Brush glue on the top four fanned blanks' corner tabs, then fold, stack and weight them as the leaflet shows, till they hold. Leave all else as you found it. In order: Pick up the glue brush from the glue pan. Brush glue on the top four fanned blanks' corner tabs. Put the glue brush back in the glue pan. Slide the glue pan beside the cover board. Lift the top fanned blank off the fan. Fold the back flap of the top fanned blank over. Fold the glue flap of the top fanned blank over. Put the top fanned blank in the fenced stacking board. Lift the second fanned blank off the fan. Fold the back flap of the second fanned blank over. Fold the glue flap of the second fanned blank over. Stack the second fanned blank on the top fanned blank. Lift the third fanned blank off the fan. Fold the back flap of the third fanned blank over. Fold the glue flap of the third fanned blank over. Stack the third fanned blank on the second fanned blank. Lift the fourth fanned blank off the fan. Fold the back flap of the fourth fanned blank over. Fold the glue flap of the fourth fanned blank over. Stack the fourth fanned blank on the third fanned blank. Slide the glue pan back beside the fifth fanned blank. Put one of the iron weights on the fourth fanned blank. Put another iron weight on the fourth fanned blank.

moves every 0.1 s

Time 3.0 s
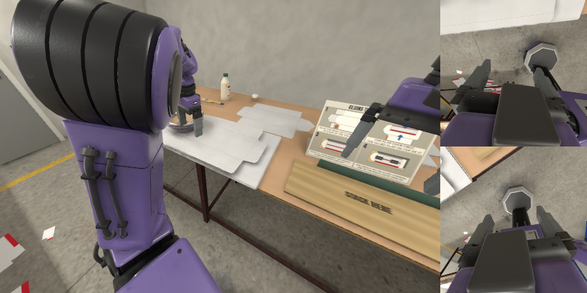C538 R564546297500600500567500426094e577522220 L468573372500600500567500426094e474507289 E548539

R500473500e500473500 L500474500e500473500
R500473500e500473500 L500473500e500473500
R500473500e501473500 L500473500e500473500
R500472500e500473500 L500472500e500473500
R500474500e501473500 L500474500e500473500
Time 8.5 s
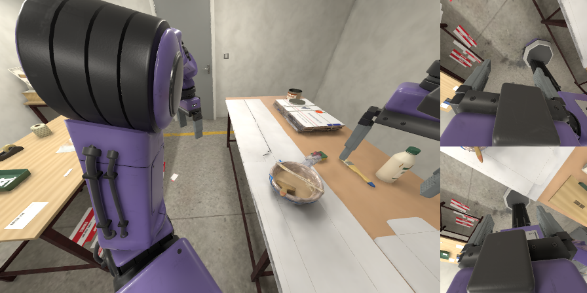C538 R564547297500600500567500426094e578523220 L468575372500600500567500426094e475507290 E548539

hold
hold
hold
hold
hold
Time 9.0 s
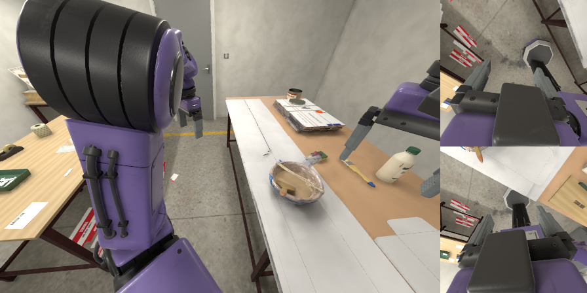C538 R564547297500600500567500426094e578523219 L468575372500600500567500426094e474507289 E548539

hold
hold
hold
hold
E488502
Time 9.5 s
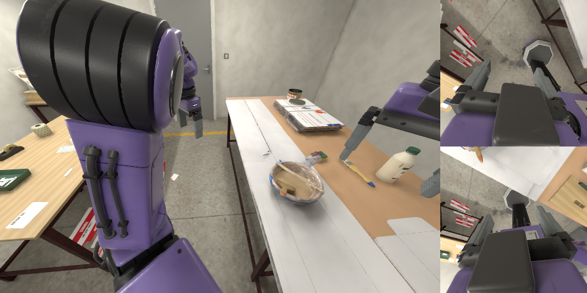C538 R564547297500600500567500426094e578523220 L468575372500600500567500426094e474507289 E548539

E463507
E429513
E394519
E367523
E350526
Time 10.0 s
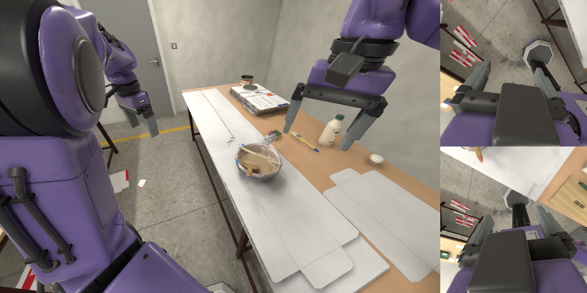C542 R537546317500600500589500454094e578522250 L421574355500600500589500454094e456506279 E527542

E347527
E357525
E379521
E413515
hold
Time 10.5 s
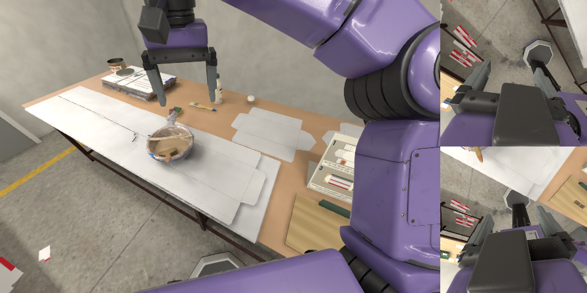C549 R474544326500600500598500521094e548520300 L361572280500600500598500521094e436504245 E488549

hold
hold
hold
hold
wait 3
L502504500499500499500
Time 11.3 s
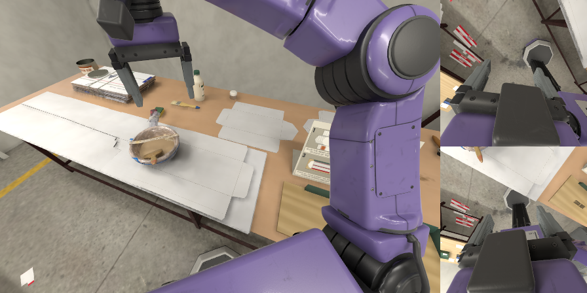C550 R467544324500600500596500529094e543520304 L358572270500600500596500529094e435504240 E483550

L505512500496501496500e492500501
L510524500492502492500e484501502
L514535499487504488500e475502503
L520544498483505485500e468504505
L525551496480507483500e460507505
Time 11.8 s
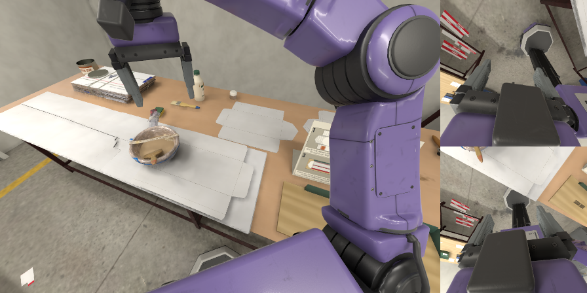C550 R467544324500600500596500529094e543520304 L363584269514598484596491526094e428505241 E483550

L530555495477510482500e454510505
L534555493475513482500e448515504
L536553492475516483500e443520504
L536550492476519485500e440525502
L533546495479521487500e437531500
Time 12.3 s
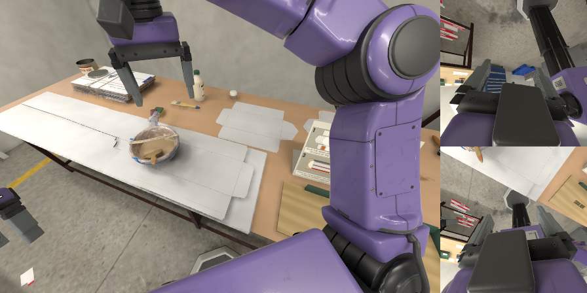C550 R467544324500600500596500529094e543520304 L375604267528582451596475514094e407511243 E483550

L529542499483523491500e436537496
L524537505489524495500e438543492
L518532512497523500500e441548487
L511527519504521504500e445552481
L504521526512516508500e449555476
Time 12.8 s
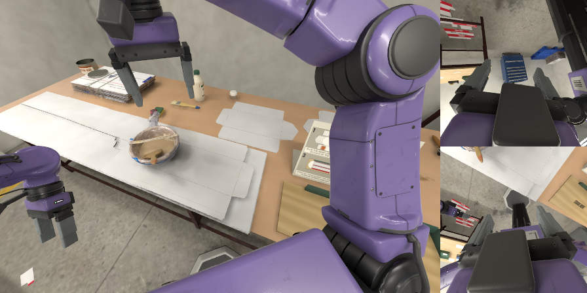C550 R467544324500600500596500529094e543520304 L385621270510573432594471483094e382529240 E483550

L496515532518511511500e455557472
L488509535523505514500e462557468
L479503534526499516500e469558465
L470497531528493517500e475557461
L463491525528488518500e482553461
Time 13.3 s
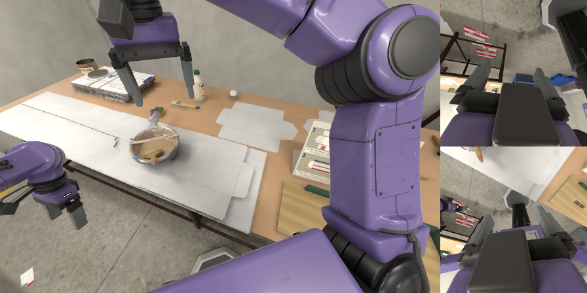C550 R467544324500600500596500529094e543520304 L378623284491591460597499475094e366552228 E483550

L456486518527484518500e488548460
L453482510525481518500e494541463
L452481503522479517500e497536465
L454481497519479516500
L459482492515481514500
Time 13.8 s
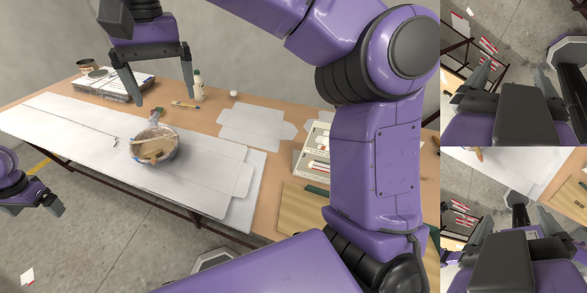C550 R467544324500600500596500529094e543520304 L359616287475596486596526507094e363569212 E483550

L466485490511485512500
L476488491508489508500
L485493494505493505500
hold
hold
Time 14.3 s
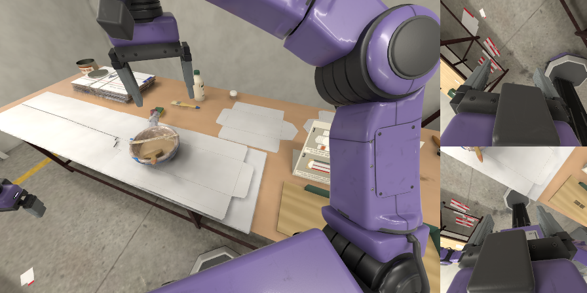C550 R467544324500600500596500529094e543520304 L350612284467594492591534523094e364575206 E483550

hold
hold
hold
R491523502503508506494
R480545503506517513489
R472564504508524520500
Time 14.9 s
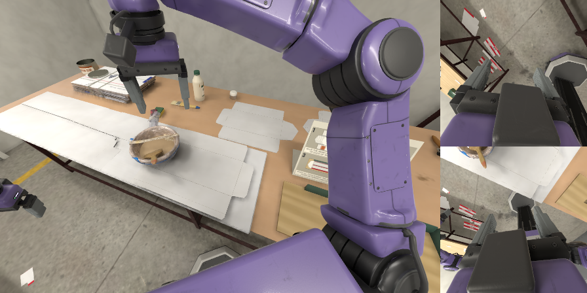C550 R463553325493600505598506519083e545523309 L350612284467594492591534523094e364575206 E483550

R470567505508526523494
R470568505508527523500
R470567504508527523495
R470567503509527523500
R470567504509526523494
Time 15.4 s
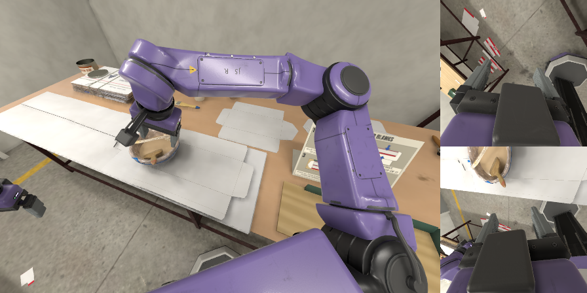C550 R451581327468591525592537484066e551540322 L350612284467594492591534523094e364575206 E483550

R471567505509526523500e492537517
R472567506508526523495
R473567505509526523500
R473566505509526522494
R473566504509526522500
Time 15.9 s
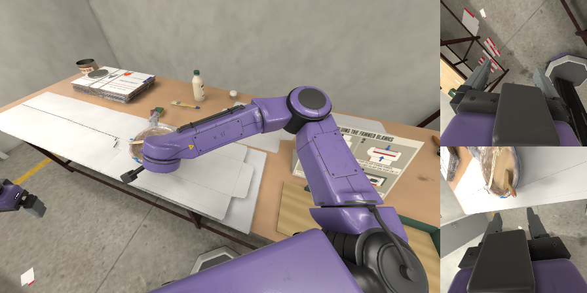C550 R439609329456575550565565460055e544554327 L350612284467594492591534523094e364575206 E483550

R474566504509526522495e454538499
R475566505509526523500
R477563505509525521500
R483544503507518516500 L500499500
R491523501
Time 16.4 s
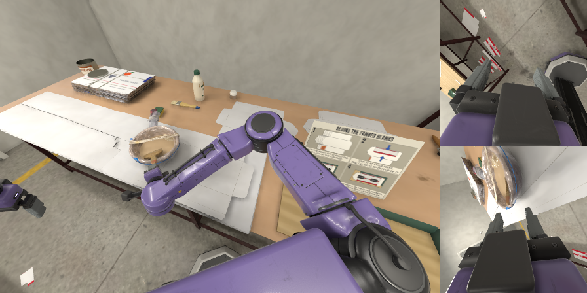C550 R430633331458556572529583452050e525569324 L350612284467594492591534523094e365575206 E483550

hold
hold
hold
hold
hold
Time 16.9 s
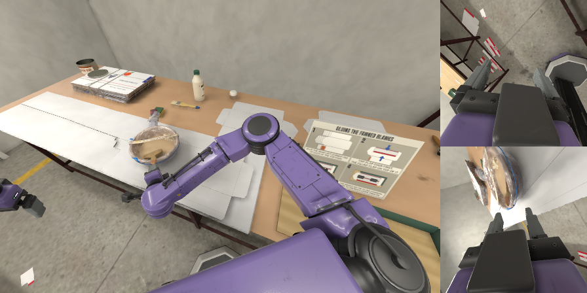C550 R430633331458554573527584453050e523570324 L350612284467594492591534523094e364575206 E483550

R492505514
R485508527
R479512538
R478513540
R480515536
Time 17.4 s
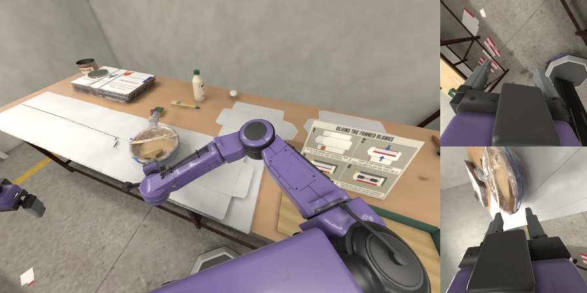C550 R423637343459555573527584453050e522575323 L350612284467594492591534523094e364575206 E483550

R483516531
R485517526
R486517525
R486518524
R487517523
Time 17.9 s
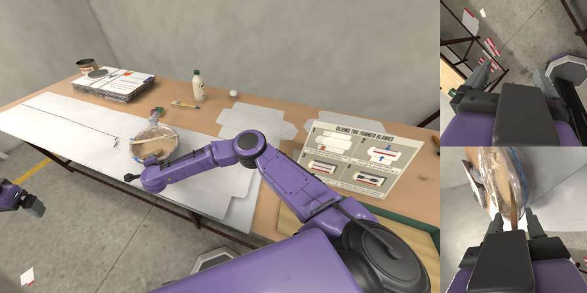C550 R417644354459555573527584453050e518583321 L350612284467594492591534523094e364575206 E483550

R491512517
hold
R499501503
hold
hold
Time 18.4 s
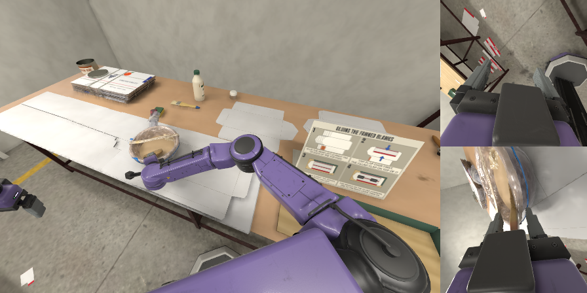C550 R415647357458554573527584453050e516586319 L350612284467594492591534523094e364575206 E483550

R500500500500500500460
R500500500500500500460
R500500500500500500460
R500500500500500500483
hold
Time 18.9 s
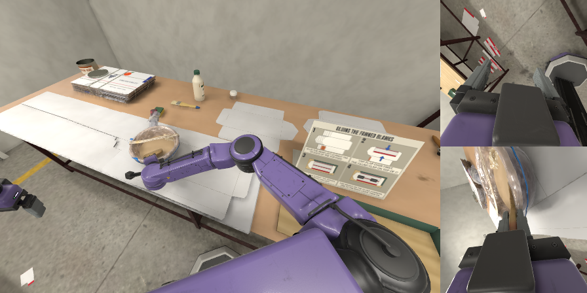C550 R415647357458554573527584453017e516586319 L350612284467594492591534523094e364575206 E483550

hold
hold
hold
hold
hold
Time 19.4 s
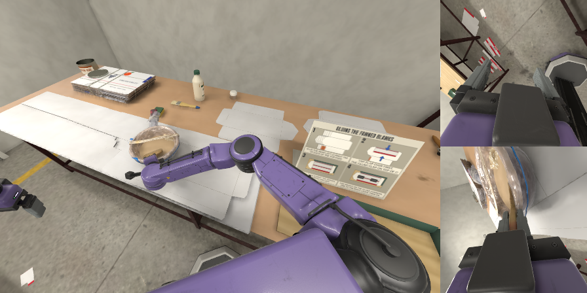C550 R415647357458554573527584453017e516586319 L350612284467594492591534523094e364575206 E483550

R502492495
R503483491e507491505
R505475488
R507471488500501500500
R508469487499502500500
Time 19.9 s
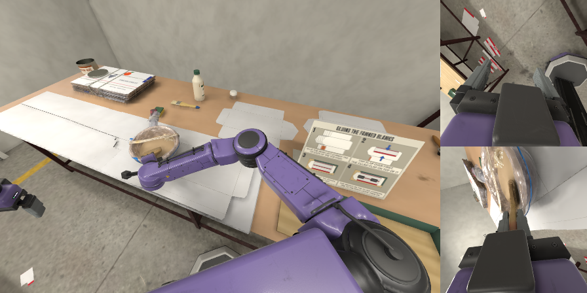C550 R417639353459555573527583452017e518582321 L350612284467594492591534523094e364575206 E483550

R509468487499502499500
R510467488498502499500
R510468489498502499500
R508477492
hold
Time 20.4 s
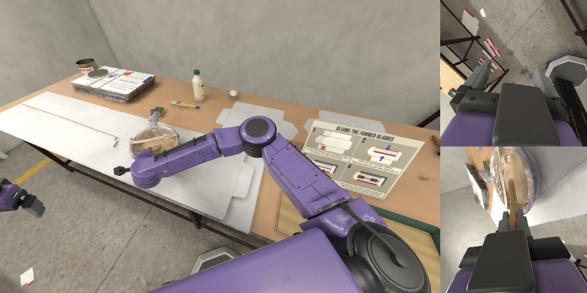C550 R420627349462558572527581449017e521572323 L350612284467594492591534523094e364575206 E483550

hold
hold
hold
hold
hold
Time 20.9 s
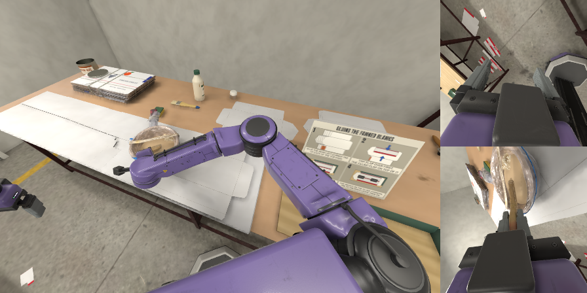C550 R421627349462558572527581449017e521571323 L350612284467594492591534523094e364575206 E483550

hold
hold
R500499500
hold
hold
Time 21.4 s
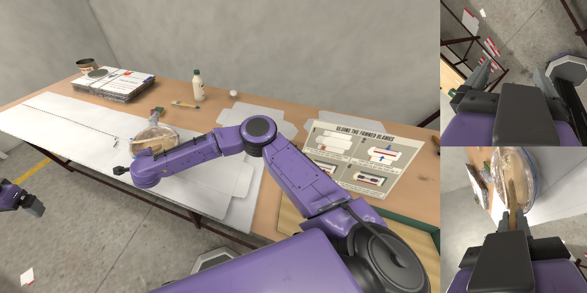C550 R421627349462558572527581449017e521571323 L350612284467594492591534523094e364575206 E483550

hold
hold
hold
hold
hold
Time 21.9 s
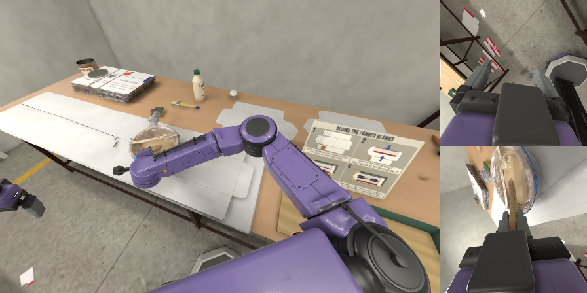C550 R421627349462558572527581449017e521571323 L350612284467594492591534523094e364575206 E483550

hold
hold
hold
hold
hold
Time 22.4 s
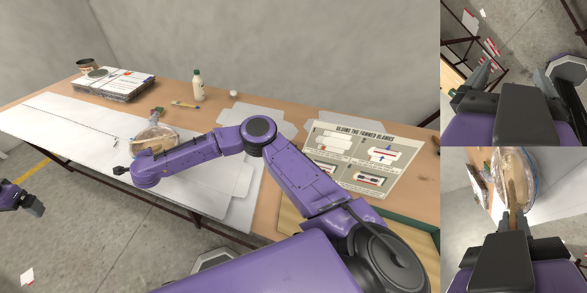C550 R421627349462558572527581449017e521571323 L350612284467594492591534523094e364575206 E483550

hold
hold
hold
hold
hold
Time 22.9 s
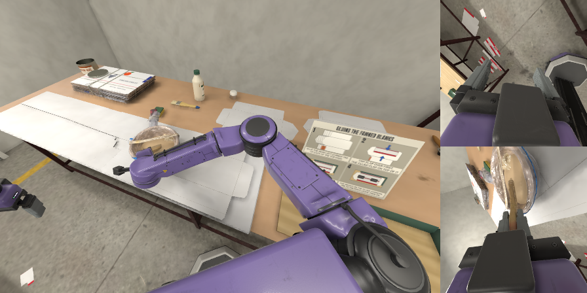C550 R421627349462558572527581449017e521571323 L350612284467594492591534523094e364575206 E483550

hold
hold
hold
hold
hold
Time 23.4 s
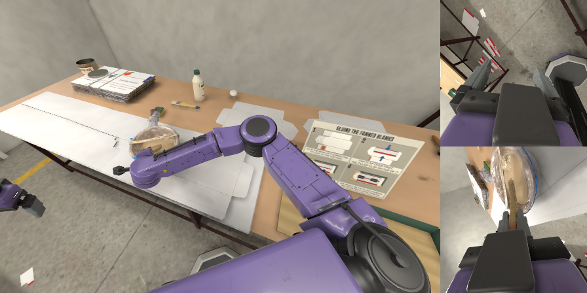C550 R421627349462558572527581449017e521571323 L350612284467594492591534523094e364575206 E483550

hold
hold
hold
hold
hold
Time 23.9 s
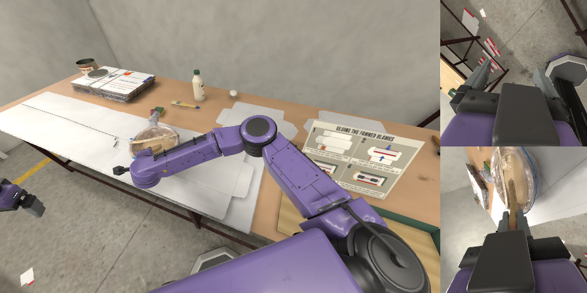C550 R421627349462558572527581449017e521571323 L350612284467594492591534523094e364575206 E483550

hold
hold
hold
hold
hold
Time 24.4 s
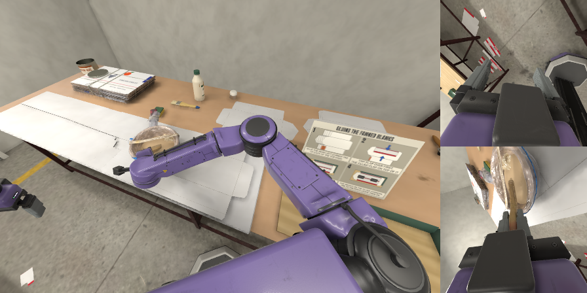C550 R421627349462558572527581449017e521571323 L350612284467594492591534523094e364575206 E483550

hold
hold
hold
hold
hold
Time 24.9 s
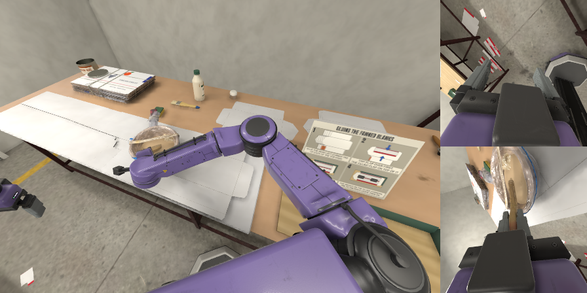C550 R421627349462558572527581449017e521571323 L350612284467594492591534523094e364575206 E483550

hold
hold
hold
hold
hold
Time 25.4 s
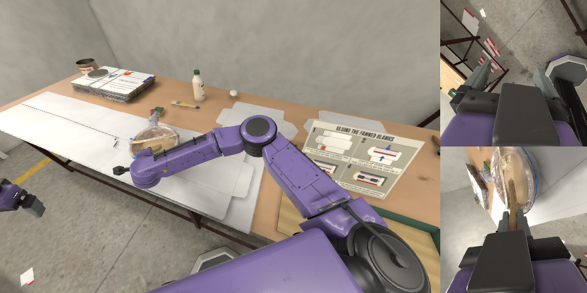C550 R421627349462558572527581449017e521571323 L350612284467594492591534523094e364575206 E483550

hold
hold
hold
hold
hold
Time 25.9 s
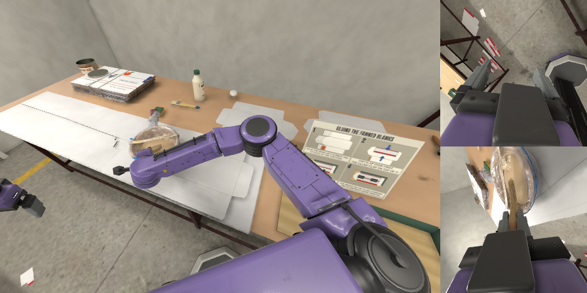C550 R421627349462558572527581449017e521571323 L350612284467594492591534523094e364575206 E483550

hold
hold
hold
hold
hold
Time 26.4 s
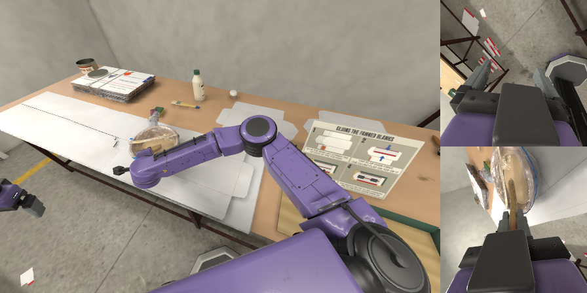C550 R421627349462558572527581449017e521571323 L350612284467594492591534523094e364575206 E483550

hold
hold
hold
hold
hold
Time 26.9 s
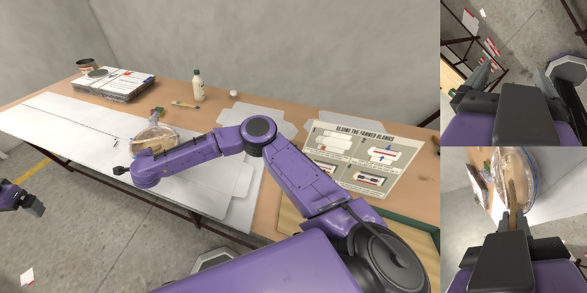C550 R421627349462558572527581449017e521571323 L350612284467594492591534523094e364575206 E483550

hold
hold
hold
hold
hold
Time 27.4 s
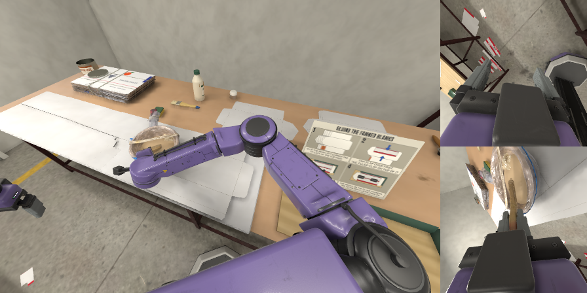C550 R421627349462558572527581449017e521571323 L350612284467594492591534523094e364575206 E483550

hold
hold
hold
hold
hold
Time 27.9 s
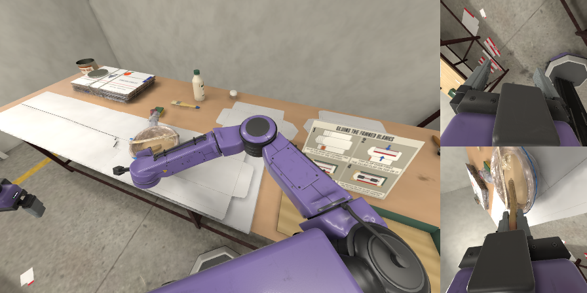C550 R421627349462558572527581449017e521571323 L350612284467594492591534523094e364575206 E483550

hold
hold
hold
hold
hold
hold
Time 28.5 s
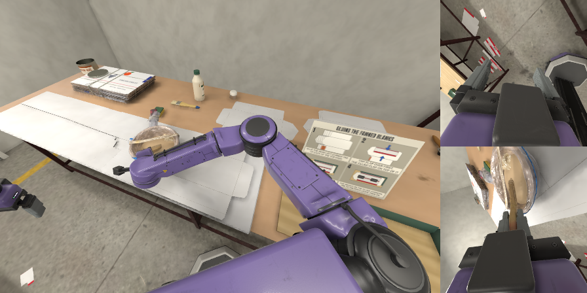C550 R421627349462558572527581449017e521571323 L350612284467594492591534523094e364575206 E483550

hold
hold
hold
hold
hold
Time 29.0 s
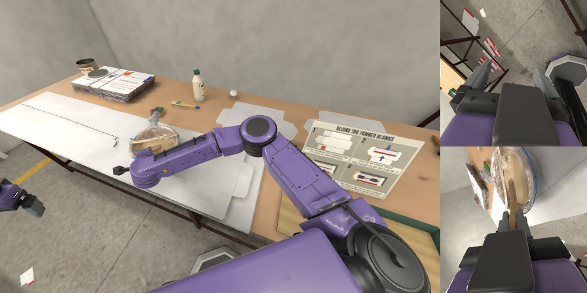C550 R421627349462558572527581449017e521571323 L350612284467594492591534523094e364575206 E483550

hold
hold
hold
hold
hold
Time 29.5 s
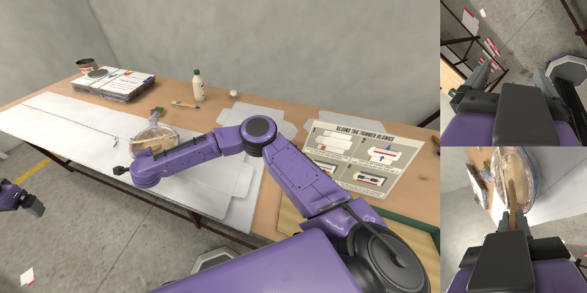C550 R421627349462558572527581449017e521571323 L350612284467594492591534523094e364575206 E483550

hold
hold
hold
hold
hold
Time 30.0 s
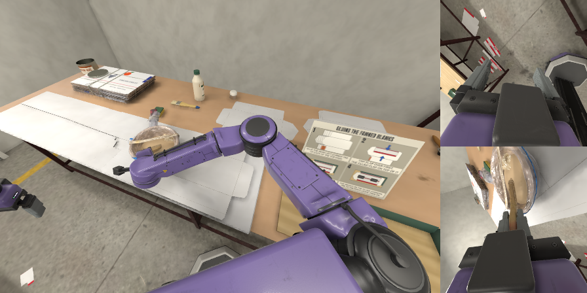C550 R421627349462558572527581449017e521571323 L350612284467594492591534523094e364575206 E483550

hold
hold
hold
hold
hold
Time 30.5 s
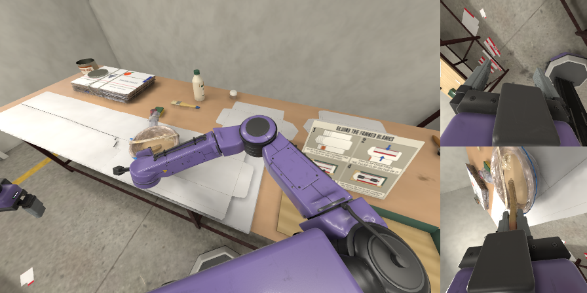C550 R421627349462558572527581449017e521571323 L350612284467594492591534523094e364575206 E483550

hold
hold
hold
hold
hold
hold
